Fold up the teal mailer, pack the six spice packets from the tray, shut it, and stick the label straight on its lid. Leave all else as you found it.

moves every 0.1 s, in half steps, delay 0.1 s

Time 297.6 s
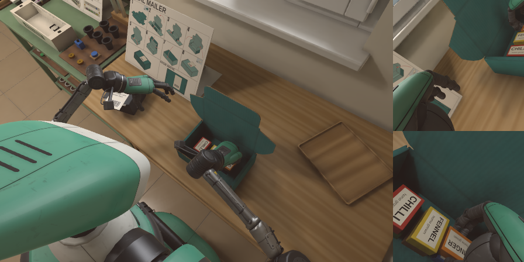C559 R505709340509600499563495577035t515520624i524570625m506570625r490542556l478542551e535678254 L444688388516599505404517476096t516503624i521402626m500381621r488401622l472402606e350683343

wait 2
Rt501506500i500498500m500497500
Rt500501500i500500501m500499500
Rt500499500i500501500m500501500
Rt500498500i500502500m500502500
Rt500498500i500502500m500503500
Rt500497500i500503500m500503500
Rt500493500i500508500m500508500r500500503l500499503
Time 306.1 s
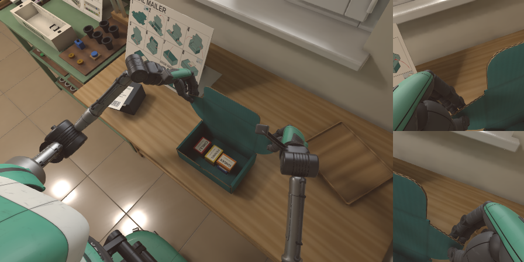C559 R539677338468591525563501578003t515535624i524554626m507553625r490540566l479539560e522666230 L479678385532591474437500423002t515464624i521447626m504448626r488448622l472444610e380674350

Rt500501500i499499500m500499500 Lt500497499i500504499m500502499r500503500l500504499
Rt501509497i498496498m499495497r500500499l500500499 L498500500t501489496i499508497m500504498r500505500l500504499
Rt502517493i498493496m499491495r500500497l501500497 Lt502481492i499512494m500506496
Rt503522490i498490495m499489493 L498498500t502478491i498513494m501507496l500502500
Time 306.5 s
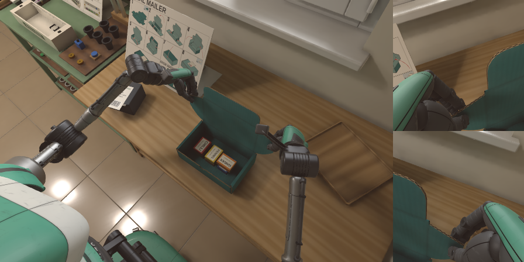C559 R539677338468591525563501578000t515537624i523552625m506551625r490540566l479539559e522666230 L479678385532591474437500423000t516463624i521449626m504449626r488452622l472450609e380674350

Rt502521491i498491496m499490494r500500497l501500497 Li498513494
Ri497490496m498489494r500500497l501500497 L498496502
Lm500507497
R500498498r500500497l500500498
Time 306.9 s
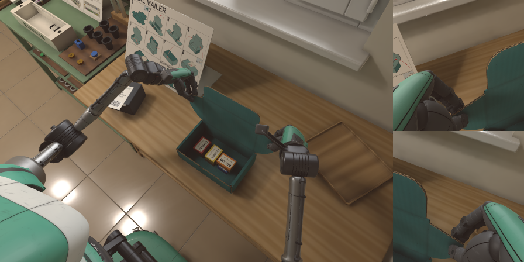C559 R539677338468591525563500578000t516538624i523551625m508551625r490540562l479539555e522666230 L479678385532591474437500423000t515462624i519449625m505449625r488454622l472451609e380674350

Rr500500497l500500498
R500498498502500498500 L498496500
Rr500501498l500501498
R500498498500500500500 L496496502500498500500
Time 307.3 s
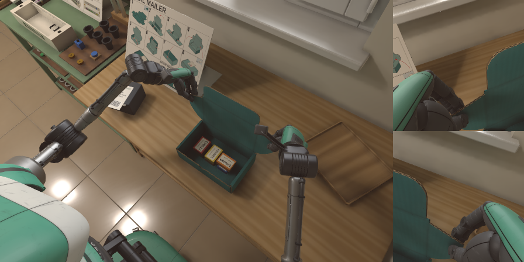C559 R539677338469591526563499578000t516538624i523551625m508551625r490540559l479539553e522666230 L479678385532591474437500423000t515462624i519449625m504449626r488454622l472451609e380674350

hold
Ri498491496m497489494r499501499l500501499
hold
L498498500
Rr500501499l500501499
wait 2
R493498490500524500500 L491498493500474502500
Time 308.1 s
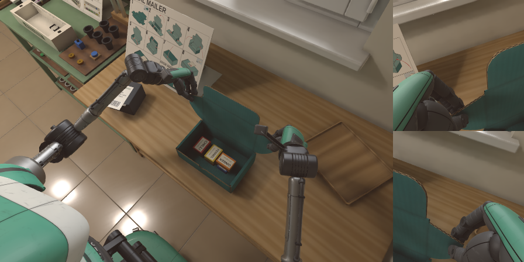C559 R538677338469591526563500578000t516538624i524551625m509551625r490542556l478541551e522666230 L479678385532591474437500422000t515462624i519449625m504449626r488454622l472451609e380674350

R487498483500550500500 L487498483500450502500
R480498479500558500500e499506486 L484498475500442500500t501480492m500508496
R478498480500556500500i498493497m496487493r500501499 L486498473500444500500
R475496482500554502500 L488500471498446500500
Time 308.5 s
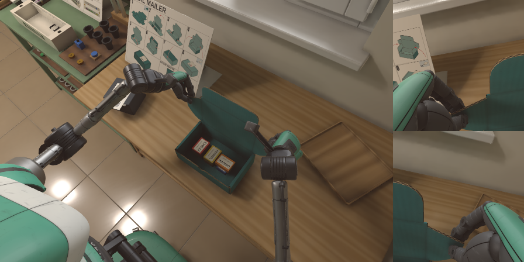C559 R536677336477591534583500556000t515538624i523550625m509551625r490542556l478542551e522668227 L477678382538591485462500407000t514462624i519450625m504448626r488454622l472451609e379677348

R471498484498552504500 L490500469494448500500
R469500486497546508500m496485491 L493500466492454501500t504480492i501511496m502511494
R465500491497542510500 L497500464490458501500
R463500493499536510500 L501500462490464501500
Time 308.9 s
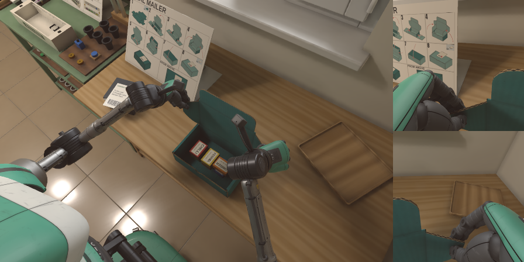C559 R532677332490591540598502521000t513539623i523550624m508552626r490543556l478542550e520670231 L474677377541591498500498400000t513461623i520450625m502447626r488454622l472451609e384679345

R462500495499532510500t505520492i499494498m499486493 L503502462490468499500
R462502499499526510500 L507502461490474499500e533500491
R462504503499518510500 L511504463490482499500e515476517
R464506507501510510500 L514506467490490499500i498514494m501507497e502468526
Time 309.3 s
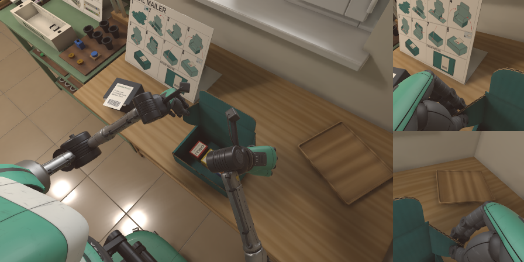C559 R525677330494591542600509495000t515538624i524552625m507550625r490543556l478542550e516672238 L474677370542591503526491404000t515462624i522448626m503450625r488454622l472451609e391680343

R469506508501506510500i497491496m497488493 L514506471492496497500e499476518
R478506506 L510506479494500498500i497515494m501503498e501488508
Rt499523491m498490494 L509504487t497478491m501500500
Rm500493496
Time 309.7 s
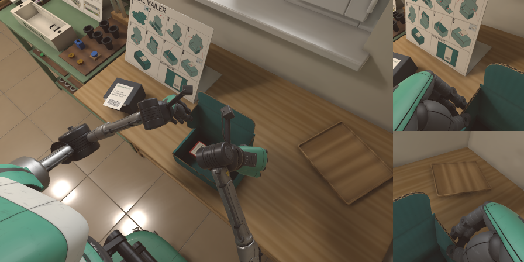C559 R520677331493590543598514488000t518537624i525554626m506548624r490543556l478542550e514673241 L475678365544590502533486406000t519463624i524446627m504454623r488454622l472451609e391675347

R492504507
Rt498521492i497491497m500494497 Lt496481492
Rt496518493i497492497m499495497 Lt495484494i497515495
R494504504502496502500t495516494i498493498m498496498 Lt495487495i498514495m500501500
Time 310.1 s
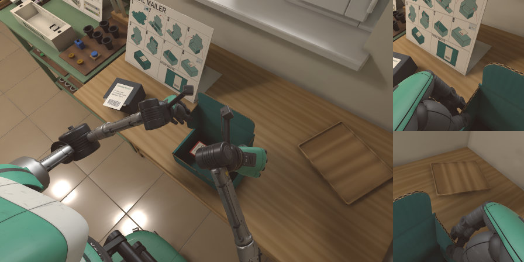C559 R519677331493590543598514488000t519537625i525554626m507548624r490543556l478542550e514673241 L476678365544590502533486406000t519462624i523445627m504452624r488454622l472451609e392675347

R492508501506496500500t495514495 L503508490502506498500t495488495i498513495m499500500
R488512495508496495500t496513495i499494498m499497499 L499512484506506494500t496488495
R481516489511496491500m500498499 L492516479511504489500t495489496i499512496m500499500
R479518486517496489500t496512496m501499500 L490520475515504487500t496489496
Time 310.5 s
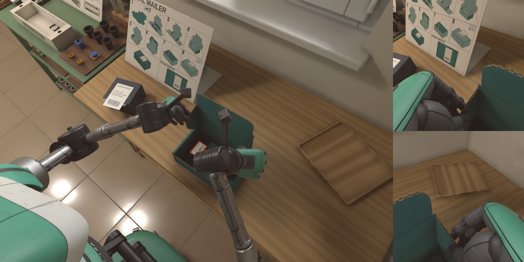C559 R519678330495588546599512488000t517537625i524554626m505548624r490543556l478542550e514675239 L475678364546589505532488406000t517463624i521445627m504452624r488454622l472451609e389676347

R477522484521496486500t495511496e502520448 L488524475519504485500t496490497
R477524484519496485500 L490526475519504485500i498511496m500502499
R483518489511494491500 L497520480511504491500t495490496
hold
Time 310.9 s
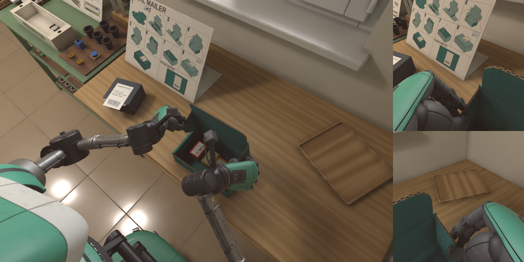C559 R515681326505581559599501489000t517537625i524555626m506549625r490543556l478542550e514679229 L472681360556581517531499405000t517464625i522446627m504451624r488454622l472451609e380681345

Rt494511496
hold
R494506506498498502500
R492506505500504502500 L508510493498498500500
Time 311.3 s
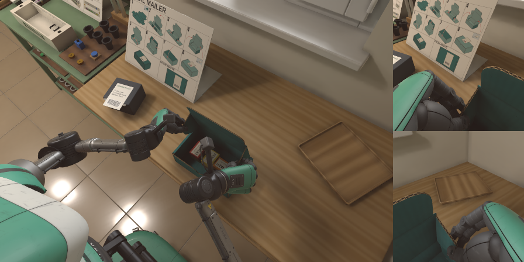C559 R515681325506579560599500490000t517536625i524555626m507549625r490543556l478542550e514679227 L471681359558580519531500405000t516464624i521446626m504453624r488454622l472451609e379681345

R490508505504510502500 L505510492498490496500
R488510501508512501500 L505514488502488494500
R486514499510510497500 L503518486505490492500
R486520495514504493500 L499524484511494489500
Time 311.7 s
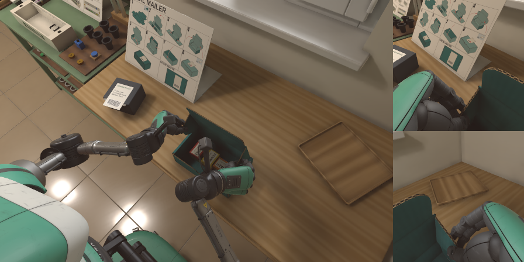C559 R514682325511577563598501482000t516537625i524554626m507549625r490543556l478542550e513681228 L471682358559577524538500408000t516464624i521447626m504452624r488454622l472451609e381683343

R485524491517500489500 L495528484515500489500
R485528489517498487500 L495532484517502489500e462506495
R487528493517496487500 L497530486517504487500e466504497
R490518499509496491500 L501522492
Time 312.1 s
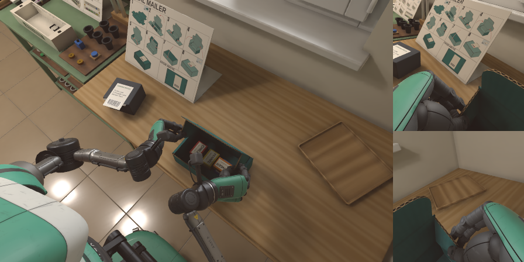C559 R512685323520567571597495478000t516537624i524554626m507550625r490543556l478542550e511684222 L469685356565568535542506409000t515464624i521447626m504452624r488454622l472451609e375685341

R494510502 L504514498502504500500
L506508500
hold
R496508504500496500500 L506510498500502502500
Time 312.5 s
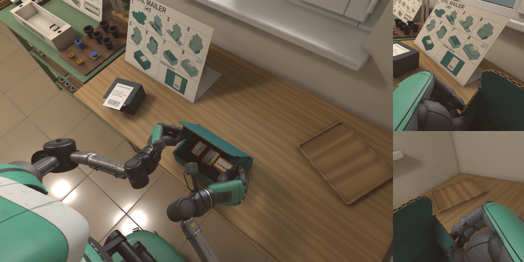C559 R511687322522563575597492478000t516537624i525554626m507550626r490543556l478542550e511685219 L469687355568563537542509409000t515464624i521447626m504452624r488454622l472451609e372685341

R494516500508496493500 L502518494508502495500
R492526497513498489500e498502474 L497528492513502489500
R490526495513498489500 L497528492515502489500
R492524497513498489500 L500524494513502491500
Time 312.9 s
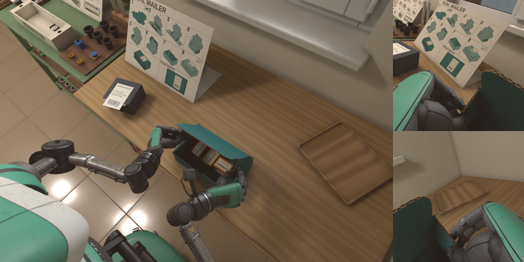C559 R511689321525557578597489477000t515537624i525554626m507550626r490543556l478542550e510685216 L468689354571557541543512410000t515464624i521447626m504452624r488454622l472451609e369686340

R492524499511498489500 L502522494512502493500
R492522501509496491500 L502522494512504493500
R494516502506496496500 L502516496508504495500
R496510502 L504510498502502500500
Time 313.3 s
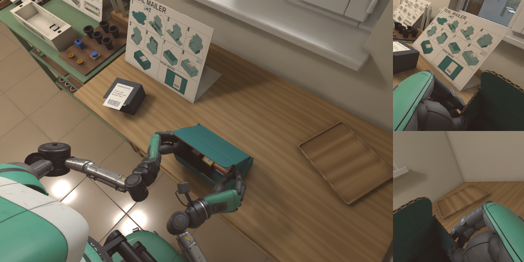C559 R510692320529547584596483476001t515537624i525554626m507550626r490543556l478542550e509686212 L467692353575547546543517412000t515464624i521447626m504452624r488454622l472451609e366687339

hold
hold
Rt496512496i498491497m499497498 L504504500t497493498i500507498m500500501
R498504504t497517493i497489495m499494496l500500501 L502502500t499498499i500502499m500500501
R500504502t497518493i497488495 L502502502t500501500i500499500m500500499l500499500
